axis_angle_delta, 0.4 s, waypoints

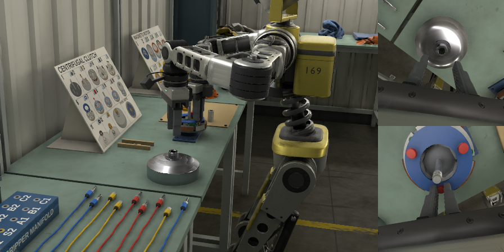R 298 10 74, 0 0 -100, -34 -94 0, 12. L 283 340 136, 1 0 -100, 54 -84 0, 46. Base. Camera -89 1574 560, 25 -92 -31, -96 -27 3

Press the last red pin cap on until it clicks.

right position: 0.0 -2.8 2.4; rotation: 0.98 -0.10 0.18 0.1; gripper: 3.8
left position: 0.0 0.0 0.0
base: 0.0 0.0 0.0
